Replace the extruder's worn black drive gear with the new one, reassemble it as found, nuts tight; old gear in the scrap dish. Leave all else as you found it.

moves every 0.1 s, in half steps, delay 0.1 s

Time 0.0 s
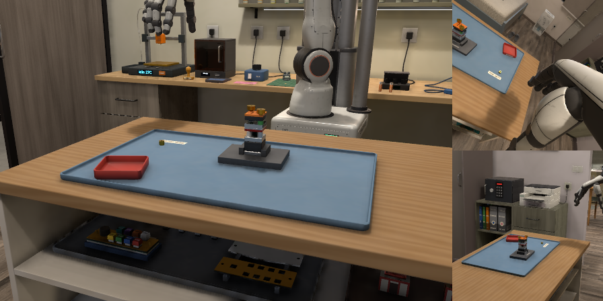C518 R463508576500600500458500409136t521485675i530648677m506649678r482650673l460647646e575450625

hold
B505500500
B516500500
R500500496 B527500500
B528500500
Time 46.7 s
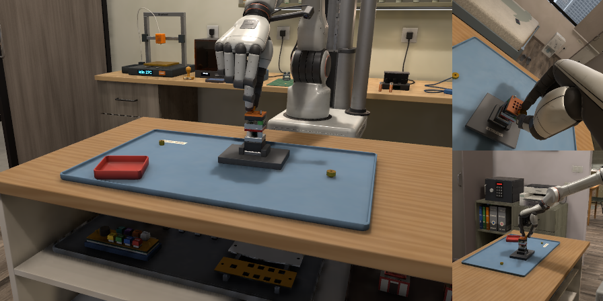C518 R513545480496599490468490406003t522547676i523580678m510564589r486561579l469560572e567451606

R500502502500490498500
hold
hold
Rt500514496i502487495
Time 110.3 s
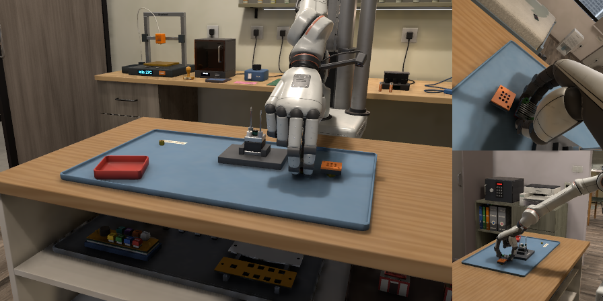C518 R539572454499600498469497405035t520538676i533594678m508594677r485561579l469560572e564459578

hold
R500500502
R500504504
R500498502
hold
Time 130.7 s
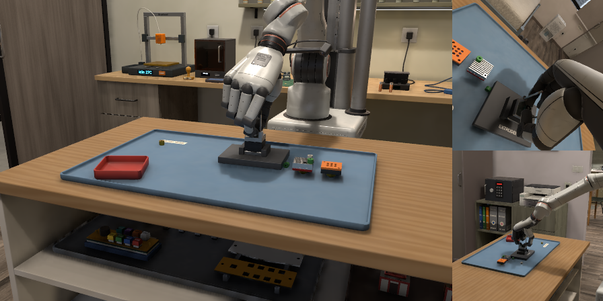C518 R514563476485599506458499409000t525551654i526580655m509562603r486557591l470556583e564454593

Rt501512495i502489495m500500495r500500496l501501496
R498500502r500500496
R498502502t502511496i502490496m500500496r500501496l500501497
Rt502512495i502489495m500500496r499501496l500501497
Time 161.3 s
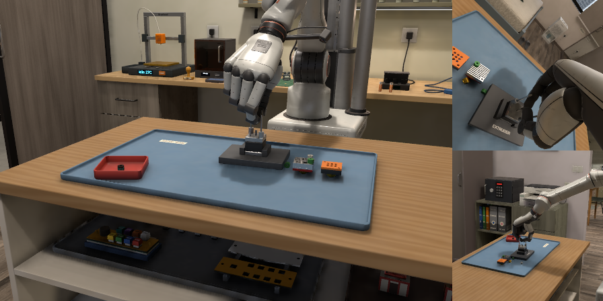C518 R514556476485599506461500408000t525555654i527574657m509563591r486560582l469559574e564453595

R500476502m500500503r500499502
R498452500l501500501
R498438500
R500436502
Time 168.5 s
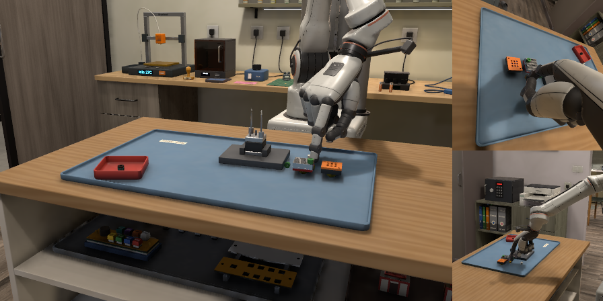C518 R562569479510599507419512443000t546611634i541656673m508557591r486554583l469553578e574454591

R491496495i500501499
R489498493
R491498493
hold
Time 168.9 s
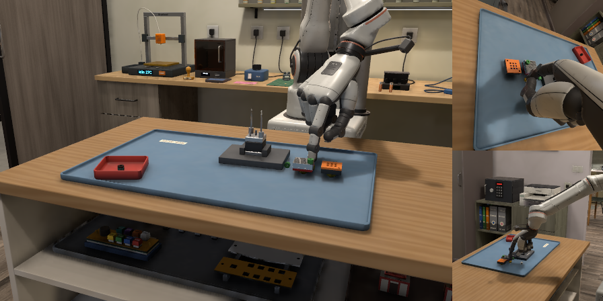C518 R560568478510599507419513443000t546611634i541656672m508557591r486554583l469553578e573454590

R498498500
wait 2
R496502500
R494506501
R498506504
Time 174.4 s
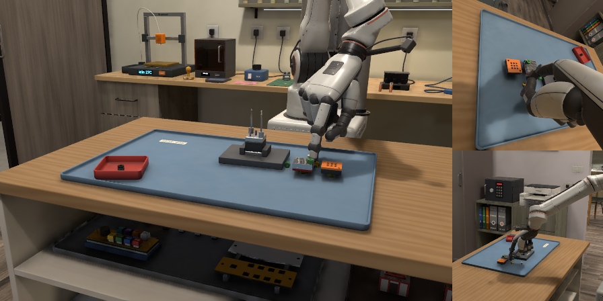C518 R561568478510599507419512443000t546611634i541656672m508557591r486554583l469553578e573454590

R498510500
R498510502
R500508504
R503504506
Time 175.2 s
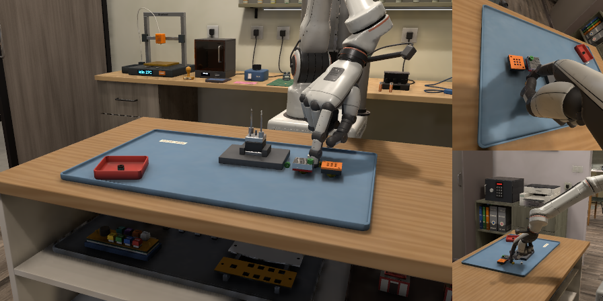C518 R562571479510599507419512443000t546611634i541656672m508557591r486554583l469553578e574455589

R507498509
R507498509
R507498509
R507498509
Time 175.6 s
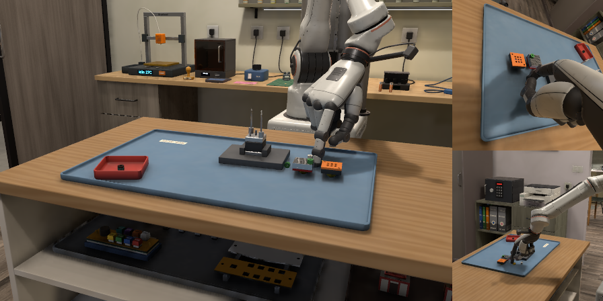C518 R564571481510599507419512443000t546611634i541656672m508557591r486554583l469553578e574454591

R507498509
R507498509
R507498509
R507498509
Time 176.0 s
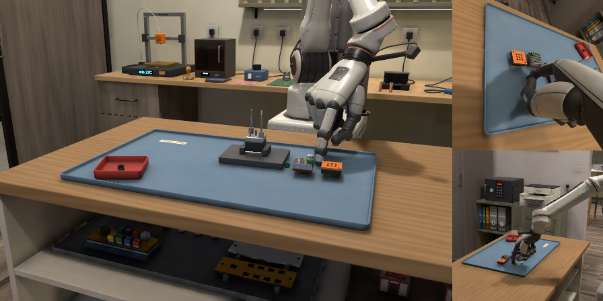C518 R566571482510599507419512443000t546611634i541656672m508557591r486554583l469553578e574454592

R507498509
R507498509
R507500509
R507500509
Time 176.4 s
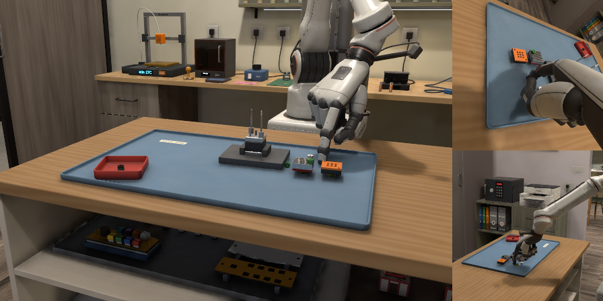C518 R567571484510599507419512443000t546611634i541656672m508557591r486554583l469553578e575454593

R507498509
R507498509
R507498509
R507498509
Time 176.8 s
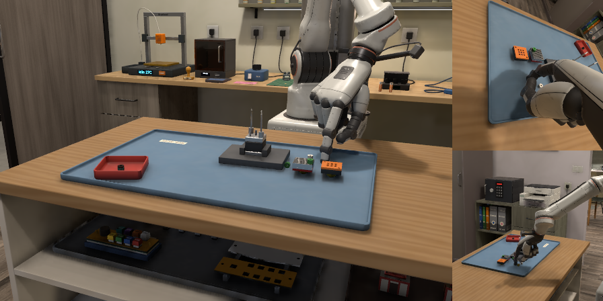C518 R569571486510599507419512443000t546611634i541656672m508557591r486554583l469553578e575453594

R507498509
R507500509
R505500508
hold
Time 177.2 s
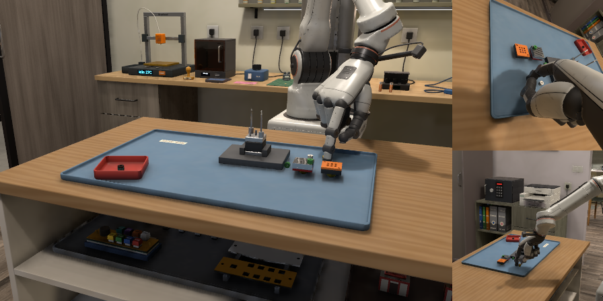C518 R571571487510599507419512443000t546611634i541656672m508557591r486554583l469553578e575453596

hold
hold
hold
R500488500
R500480498
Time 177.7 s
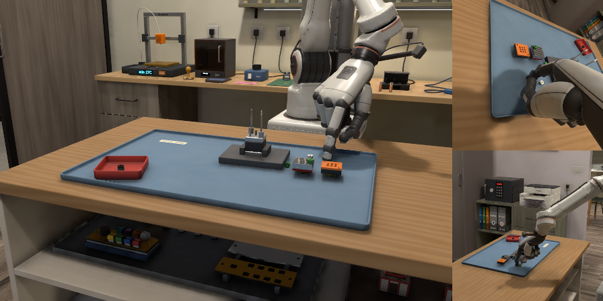C518 R571571487510599507419512443000t546611634i541656672m508557591r486554583l469553578e575453596

R498476498
R498480500
R498488502
hold
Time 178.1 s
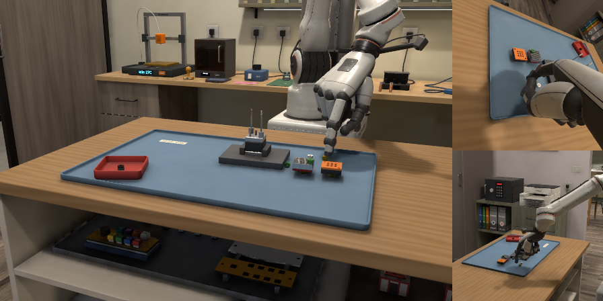C518 R571567487510599507419512443000t546611634i541656672m508557591r486554583l469553578e575453597

R498498502
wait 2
R499498506
R499500510
R499500512
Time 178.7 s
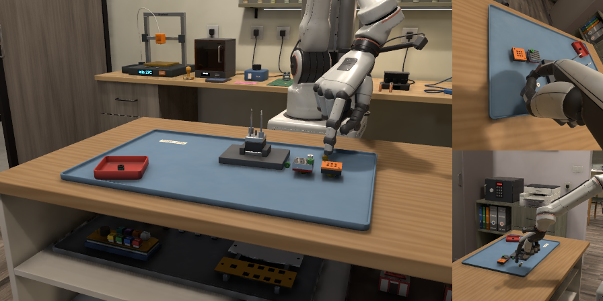C518 R571567487510599507419512443000t546611634i541656672m508557591r486554583l469553578e575452598

R499500512
R499500512
R499502512
R499504510
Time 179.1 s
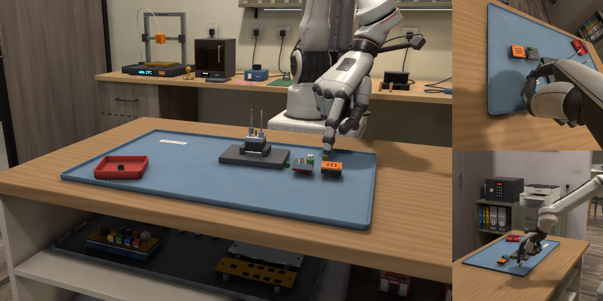C518 R571567490510599507419512443000t546611634i541656672m508557591r486554583l469553578e575452600

R499506508
R498508504
R500508502
hold
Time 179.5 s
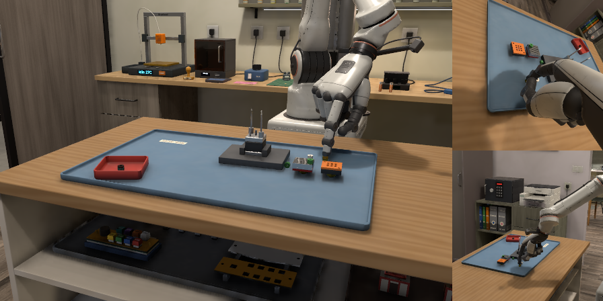C518 R571569491510599507419512443000t546611634i541656672m508557591r486554583l469553578e575452600

R498498502i500499500
hold
hold
hold
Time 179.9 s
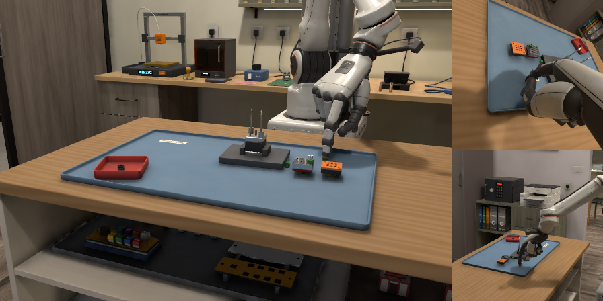C518 R571569491510599507419512443000t546611634i541656672m508557591r486554583l469553578e575452600

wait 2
R504498502
R508498501
R510500501i501499500
R508500501
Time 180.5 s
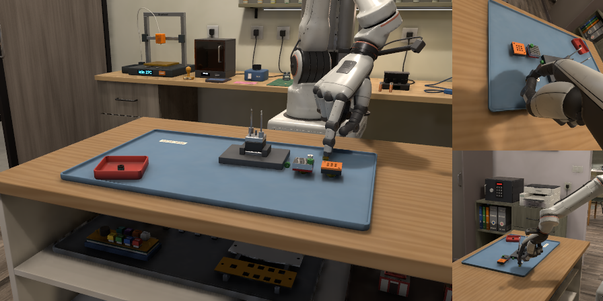C518 R572569491510599507419512443000t546611634i541656672m508557591r486554583l469553578e575452600

R508500499
R508498499i500501500
R508496501i499501500
R506494501
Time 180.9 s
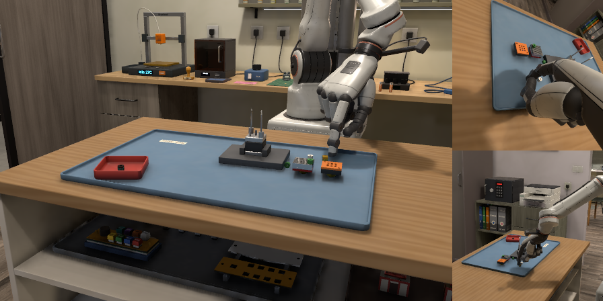C518 R574569490510599507419512443000t546611634i542655672m508557591r486554583l469553578e575452599

R504492502
R504492502
R502490502
R500490502
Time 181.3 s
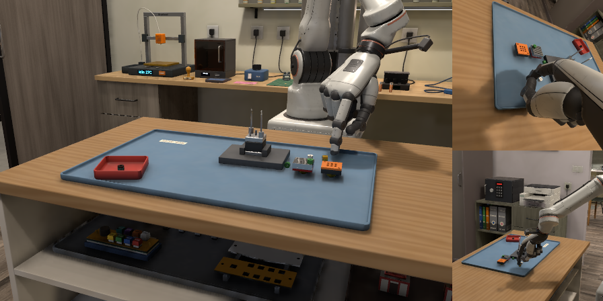C518 R576568490510599507419512443000t546611634i541656672m508557591r486554583l469553578e575452600

R498488502
R498488500
hold
hold
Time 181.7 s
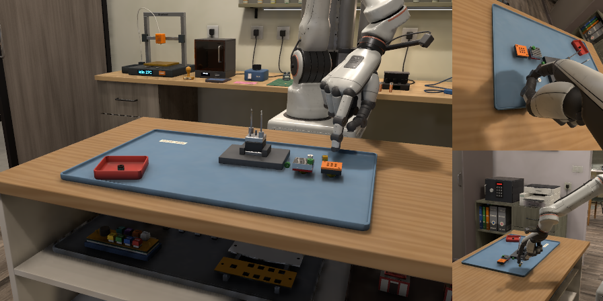C518 R576565490510599507419512443000t546611634i541656672m508557591r486554583l469553578e575452601

hold
R492502503
R486506503
R480506504500502500500
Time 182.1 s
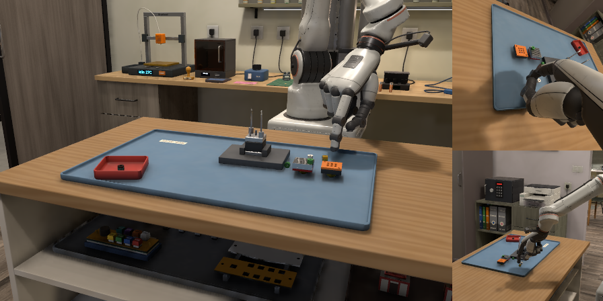C518 R575566490510599507419512443000t546611634i541656672m508557591r486554583l469553578e575452601

R480506504
R484508504500500500500
R488508503
R492508503
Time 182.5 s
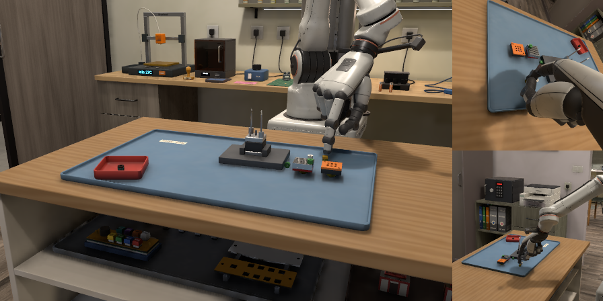C518 R572567491510599507419512443000t546611634i541656672m508557591r486554583l469553578e575452600

R498506502
R500504502
hold
hold
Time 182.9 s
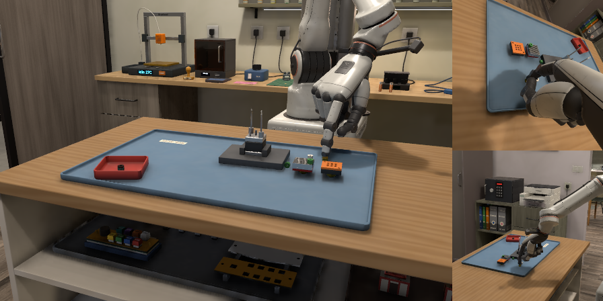C518 R571569491510599507419512443000t546611634i541656672m508557591r486554583l469553578e575452600

hold
R502500502
R508500501
R510500501i501499501
R510502501
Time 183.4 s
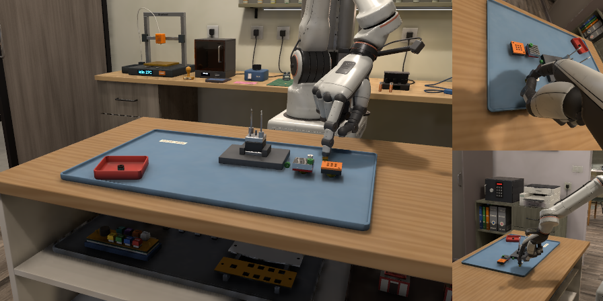C518 R572569491510599507419512443000t546611634i540657672m508557591r486554583l469553578e575452600

R510502501
R508502501
R508504501
R508502501
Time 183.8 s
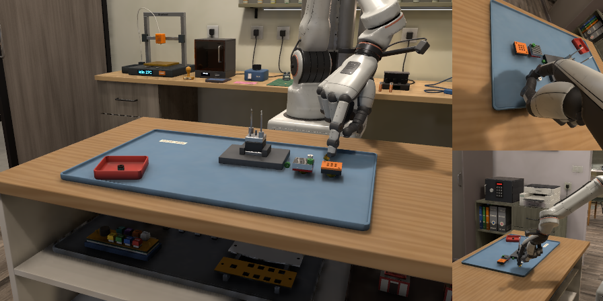C518 R574569491509599506419511443000t546611634i542657672m508557591r486554583l469553578e575452599

R508498501i499499500
R506494501
R504490502i499499500
R502488500i499500500
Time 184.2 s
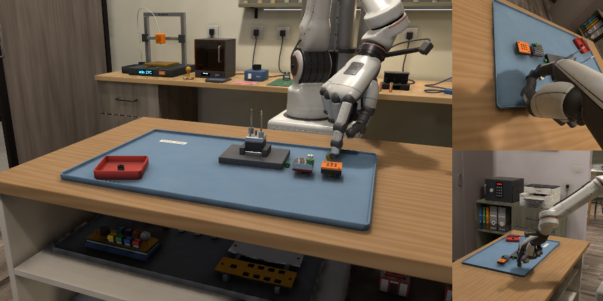C518 R576569491510599507419512443000t546611634i541656673m508557591r486554583l469553578e576452599

R500488500
R500488502
R500488502
R500488500
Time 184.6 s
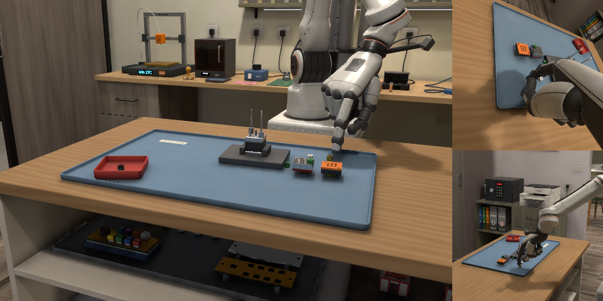C518 R577567490510599507419512443000t546611634i540656672m508557591r486554583l469553578e575452600

R498492500
hold
hold
hold
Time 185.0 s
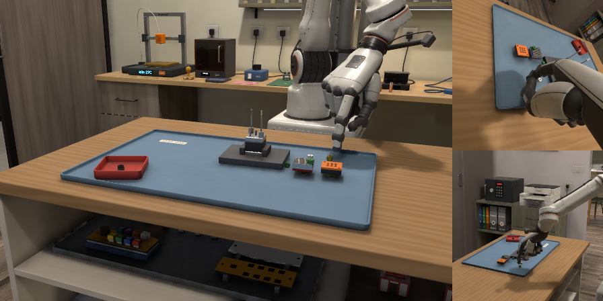C518 R577566490510599507419512443000t546611634i540656672m508557591r486554583l469553578e575452600

R498490502
R500480502
R500470502
R498466502
R498466502
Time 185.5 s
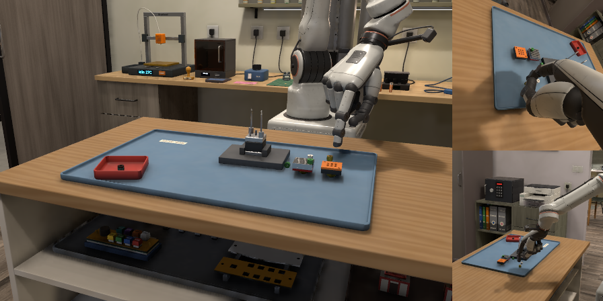C518 R577563490510599507419512443000t546611634i540656672m508557591r486554583l469553578e575452602

R498476502
R500486500
hold
hold
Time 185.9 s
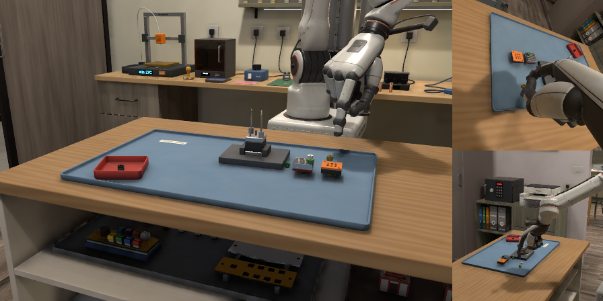C518 R577557490510599507419512443000t546611634i540656672m508557591r486554583l469553578e575451604

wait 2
Rt500491511i497499501m500500501
Rt496465531i491497502m500501505r500500502
Rt487413544i490494503m501501508l501500502
Rt481404531i487492503m501504512r500502507l501501504
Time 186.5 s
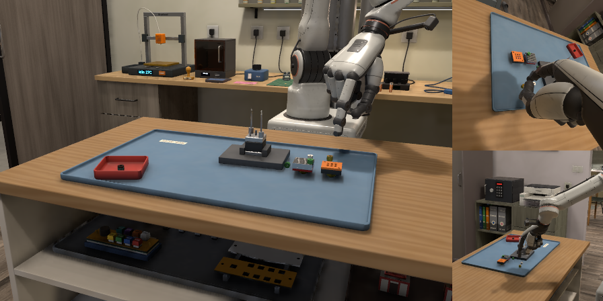C518 R577557490510599507419512443000t546599649i536655673m508557592r486553584l469553578e575451604

Rt482423510i490492503m501504510l501501504
R498498502t488458496i493496501r500501504l501500502
Rt493477495i497501500r500501502l501500502
Rt497487496r500501502l501501502
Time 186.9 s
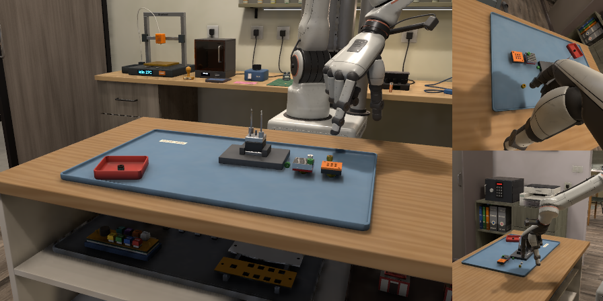C518 R577557490510599507419512443085t525497679i522646677m509562605r486555590l470554582e575451604

hold
Rr500501502l500501501
Rl500501501
hold
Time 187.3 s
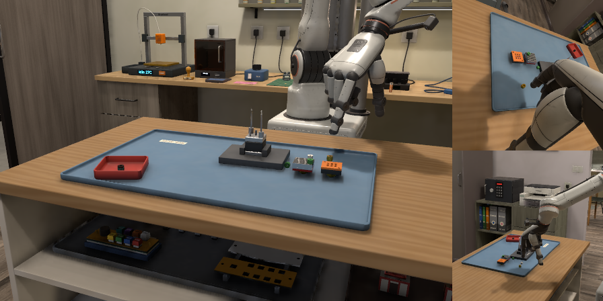C518 R577557490510599507419512443099t522485675i521649676m509562606r486556593l470555584e575451604

hold
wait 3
R494488499500496502500t500509502i500491502
R489478493500490504500t500515502i500485502
R476476480501482506500t500517501i500483501
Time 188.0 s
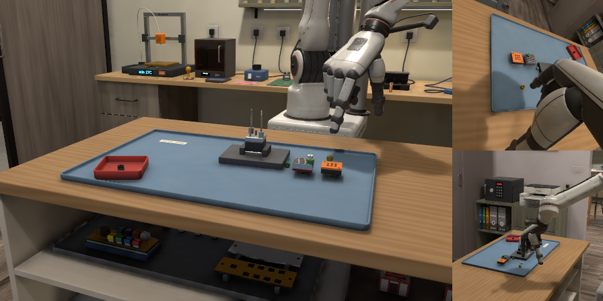C518 R576555490509599507420511441092t522489676i521643677m509562606r486557594l470556585e575451604

R461484470499474508500t500512500i500488500
R452492465499470508500t499511500i500489500
R452498463499470508500t500513500i500487500
R454510465499470510500t500513500i500488500
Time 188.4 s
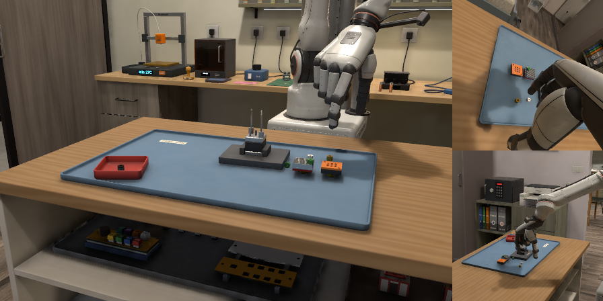C518 R567552483501600509433507426064t521507677i521624678m509562606r486557594l470556585e574451603

R456526468497470510500t500510500i500488494
R465540476497470510500t500508495i500488485
R476552484497470510500t500509488i502488480
R485560492497470510500t500509485i502490486
